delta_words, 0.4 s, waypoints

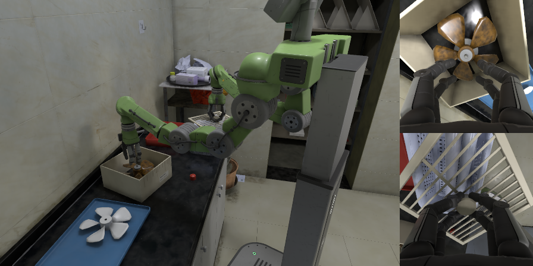R 94 592 1417, 0 100 0, 100 0 -9, 6, tips 20 -10 145, 18 12 145, -18 8 145, -18 -10 145. L -308 652 1086, 1 100 0, 53 -1 -85, 39, tips 18 27 147, 18 -28 147, -18 -27 147, -18 27 147. Base. Camera 788, 0 43 90, 100 0 0

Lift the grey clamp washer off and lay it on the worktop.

R right 0 close 6t495524486i505459469m505464472r505535478 L down 49 away 1 tipaway 0 close 1t500501500i500500500m500500500r500500500 B500500500
